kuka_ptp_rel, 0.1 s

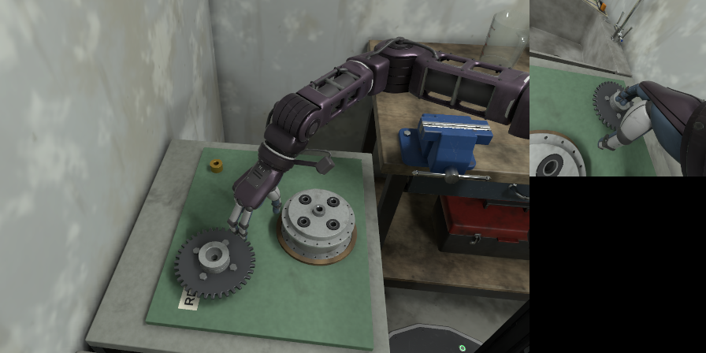R joints 82 42 -82 96 80 -57 9, 552 -75 122, -1 0 -100, 69 73 -1, 68, tips 12 -1 105, 20 80 106, 6 80 105, -9 34 53, -19 33 48. Torso joints 671. Base. Camera 482 349 693, 9 -68 -73, -99 -12 -1

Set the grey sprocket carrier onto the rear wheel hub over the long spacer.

PTP_REL {A1 -0.28, A2 -4.41, A3 0.37, A4 -7.27, A5 1.38, A6 0.19, A7 -4.08}
GRIP(68.1)
SET_ring({ring_x 0.0, ring_y -0.2, ring_z 0.9})
